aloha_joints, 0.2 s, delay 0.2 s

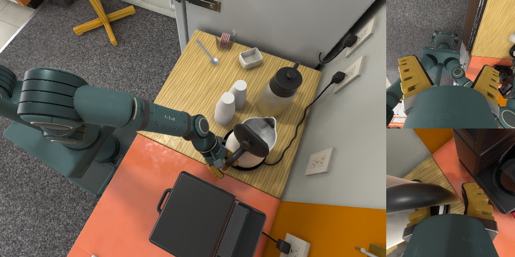R joints 64 9 1 115 -96 35 132, 200 -713 126, -19 -70 -69, -92 38 -13, 42. L joints -48 24 3 61 -15 111 47, 390 -53 505, 0 0 -100, 0 -100 0, 87. Torso joints 119. Camera 87 -686 814, 25 19 -95, 48 -87 -5
[-0.839, 0.413, 0.050, 1.058, -0.256, 1.937, 0.827, 1.00, 1.121, 0.161, 0.017, 2.011, -1.680, 0.611, 2.301, 0.48, 0.119]

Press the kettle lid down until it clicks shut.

[-0.839, 0.413, 0.050, 1.057, -0.256, 1.937, 0.827, 1.00, 1.115, 0.078, 0.045, 2.021, -1.335, 0.564, 2.014, 0.46, 0.119]
